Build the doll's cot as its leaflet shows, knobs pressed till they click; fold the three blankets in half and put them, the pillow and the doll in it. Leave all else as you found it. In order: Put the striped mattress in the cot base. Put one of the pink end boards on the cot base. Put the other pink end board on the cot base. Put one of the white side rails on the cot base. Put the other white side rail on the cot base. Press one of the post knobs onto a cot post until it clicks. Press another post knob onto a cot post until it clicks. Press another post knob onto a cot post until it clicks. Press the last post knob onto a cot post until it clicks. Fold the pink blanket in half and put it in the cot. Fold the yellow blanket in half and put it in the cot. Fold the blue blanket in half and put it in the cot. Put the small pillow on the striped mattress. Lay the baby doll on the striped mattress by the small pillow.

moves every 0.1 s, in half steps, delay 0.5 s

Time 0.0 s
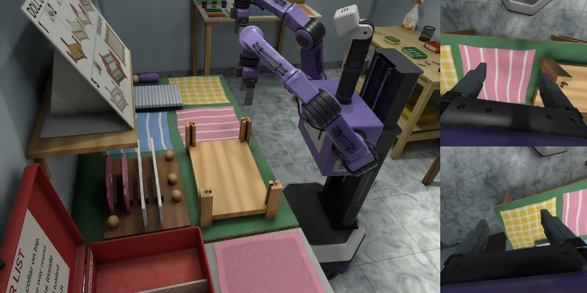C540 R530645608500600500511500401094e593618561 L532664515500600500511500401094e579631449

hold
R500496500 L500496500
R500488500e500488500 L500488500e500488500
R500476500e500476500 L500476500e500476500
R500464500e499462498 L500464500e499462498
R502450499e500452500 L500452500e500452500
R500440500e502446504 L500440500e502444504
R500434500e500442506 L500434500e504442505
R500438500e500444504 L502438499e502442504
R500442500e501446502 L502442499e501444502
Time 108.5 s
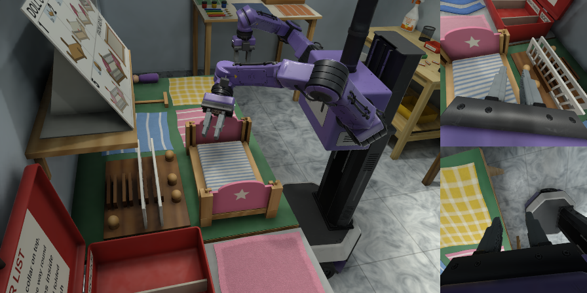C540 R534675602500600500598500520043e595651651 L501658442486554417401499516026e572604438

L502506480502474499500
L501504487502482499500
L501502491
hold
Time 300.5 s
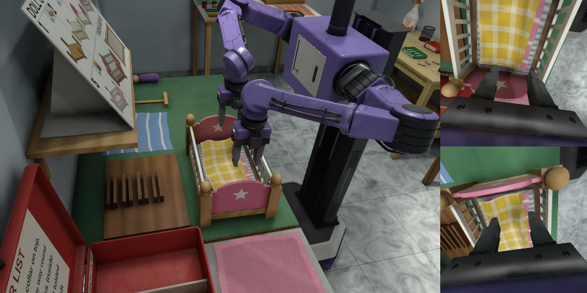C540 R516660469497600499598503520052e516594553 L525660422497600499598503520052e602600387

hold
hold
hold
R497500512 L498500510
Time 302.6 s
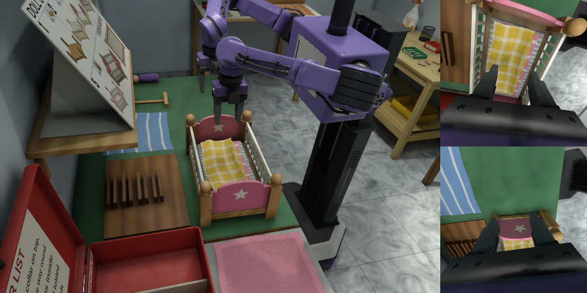C540 R499652507500600499596500529055e514595592 L513652461500600500596500528055e571588405

R493500525501498502500 L496500526
R497500512 L498500512
hold
hold
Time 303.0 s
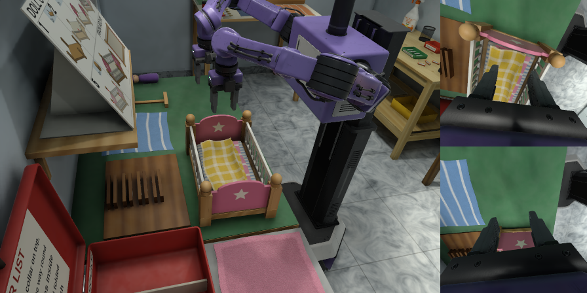C540 R495652523501600499595499532055e518597604 L510652477501600500595499532055e563587413

L500500500
hold
B504500498
B516500491
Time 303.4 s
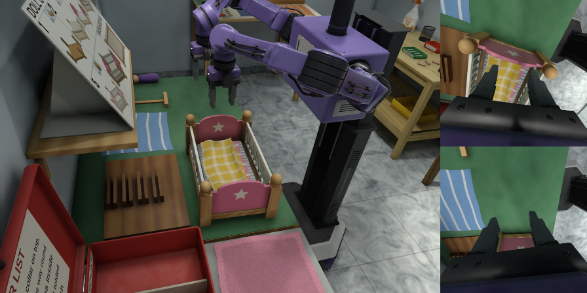C540 R494652526500600500594500533055e519598607 L509652481501600500595499532055e561587415

B531499481
B544499472
B552499469
L494502502 B554499468
B548499470
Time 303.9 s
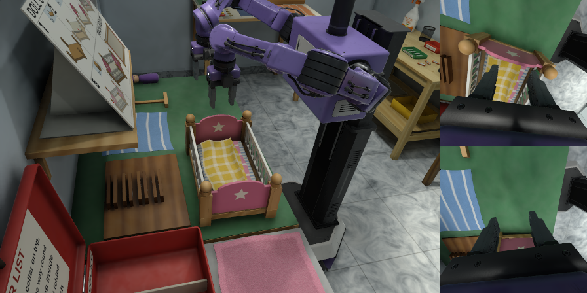C540 R493652527499600500595501532055e517598607 L508652481500600500595500532055e557587415

B537499477
R507496501500500500500 B521499487
L508496499
hold
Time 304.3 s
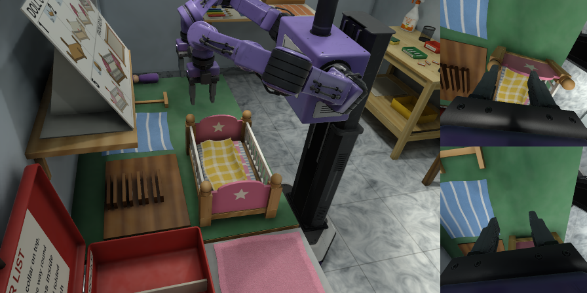C540 R474653532500600500597500525055e505598610 L486652485501600500597499524055e528587416

L507496497
hold
hold
hold
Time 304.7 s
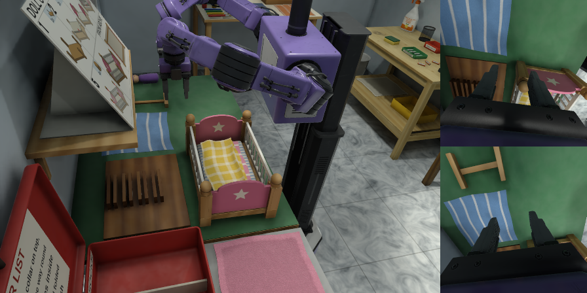C540 R461653537501600500598499519055e499598613 L470653490501600500598499518055e513587418

hold
hold
R497510497501500502500 L497510497501500502500 B500500500
R488522497499500503500 L488524497499500503500
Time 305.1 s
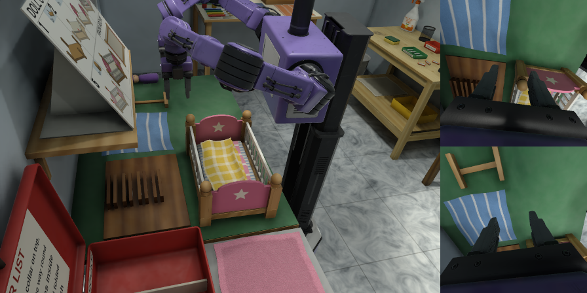C540 R463652537500600500598500519055e499598613 L472652490501600500598499519055e514587417

R481540495498500505500 L481540495498500505500
R474550494499500507500 L474552496497500508500
R471560493499500509500 L471558493498498510500
R470560491498500510500 L471562493498498512500
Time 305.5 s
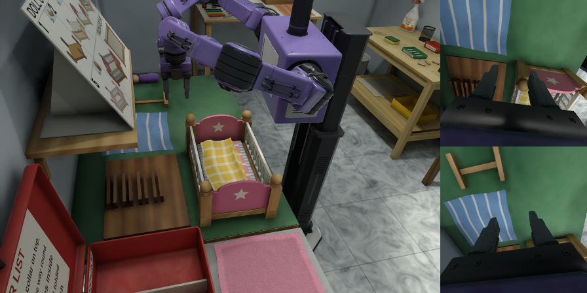C540 R463652537500600500598500519055e499598613 L472652490501600500598499519055e514587417

R468562492498500510500e487536495 L468562492498498512500
R468562492498500510500e486538493 L468562492499500509500
R466562492498500510500e485540489 L466562492499500509500
R464560491499500509500 L466562491499500507500
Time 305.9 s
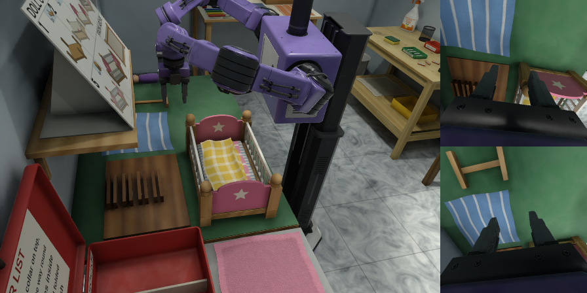C540 R459660536497600499598503519055e497601612 L468660489497600499598503519055e512590418

R464560491499500507500 L464560491499500507500
R464556491499500507500 L464558491499500507500
R469550494499500507500 L469550494499500507500
R476538495 L476538495
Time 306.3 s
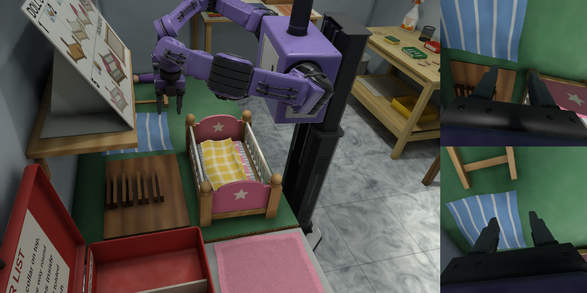C540 R454669535492600499598508519055e495607610 L463669487492600498598508520055e509595418

R486522497 L486522497
hold
hold
R500500500
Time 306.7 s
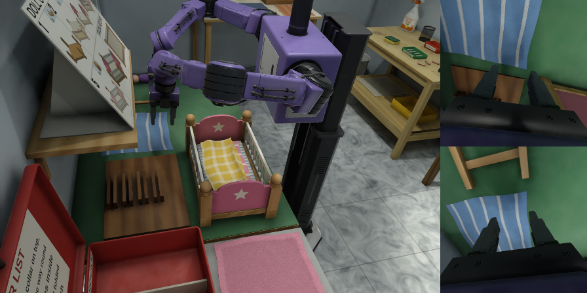C540 R448680533488599498597512519055e492612608 L457680486488599498597513520055e507600420

hold
hold
R495506498 L495508498
R488514497 L488516497
